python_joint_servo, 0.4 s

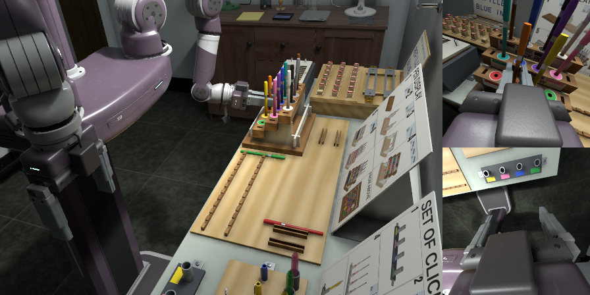R joints 39 0 19 132 0 29 -39, 250 -341 1095, 0 0 -100, 0 -100 0, 94. L joints 66 49 80 68 -51 -91 -13, 344 402 910, 96 24 -18, 24 -97 0, 19. Torso joints 818. Base. Camera 612 -634 1459, -33 76 -56, 93 35 -8
right.servo_j([0.677, -0.008, 0.340, 2.308, -0.001, 0.502, -0.677])
right.gripper.move(0.094)
left.servo_j([1.154, 0.853, 1.398, 1.189, -0.893, -1.580, -0.232])
left.gripper.move(0.019)
torso.move(0.818)
base.move(0.000, 0.000, 0.000)

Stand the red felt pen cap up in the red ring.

right.servo_j([0.678, -0.009, 0.340, 2.308, 0.000, 0.502, -0.678])
left.servo_j([1.249, 0.834, 1.427, 1.213, -0.982, -1.578, -0.284])
